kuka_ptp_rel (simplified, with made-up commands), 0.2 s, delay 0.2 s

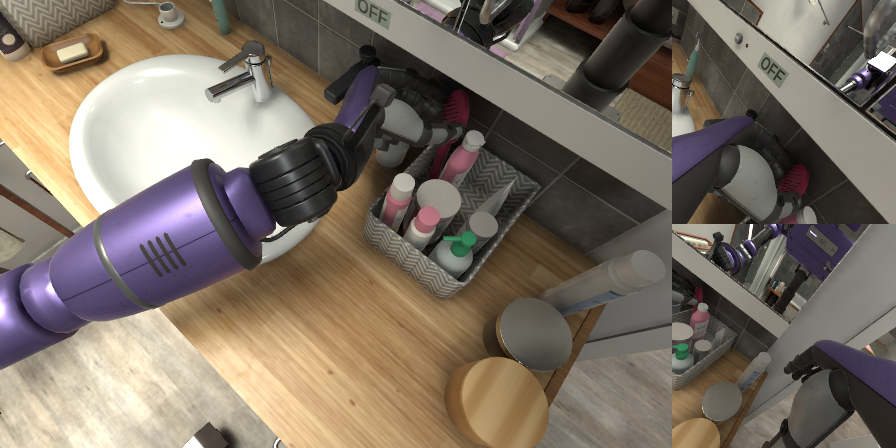R joints 66 31 -57 90 40 -83 46, 918 -247 271, 0 0 -100, 100 0 0, 168, tips 26 -18 216, 37 182 218, 7 183 219, -22 184 213, -49 181 180. L joints 39 7 -28 70 164 44 -55, 1111 189 173, 75 -54 -38, -53 -83 15, 43, tips 26 -46 218, 42 -117 220, 12 -114 219, -17 -75 98, -39 -73 88. Torso joints 618. Camera 647 45 660, 34 26 -90, 66 -75 3

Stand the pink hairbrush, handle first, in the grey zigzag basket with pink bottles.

R: PTP_REL {A1 0.08, A2 0.00, A3 0.02, A4 0.08, A5 0.03, A6 -0.12, A7 0.02}
L: PTP_REL {A1 -0.40, A2 0.29, A3 0.41, A4 1.33, A5 0.55, A6 0.69, A7 -0.82}
L: GRIP(55.3)
L: SET_thumb({thumb_x 0.1, thumb_y 1.8, thumb_z -1.1})
L: SET_index({index_x -0.2, index_y -2.4, index_z -1.1})
L: SET_middle({middle_x 0.2, middle_y -3.3, middle_z -0.1})
L: SET_ring({ring_x 1.6, ring_y 5.8, ring_z 5.7})
L: SET_little({little_x 1.3, little_y 5.0, little_z 4.9})
SET_torso({t1 -1.0})
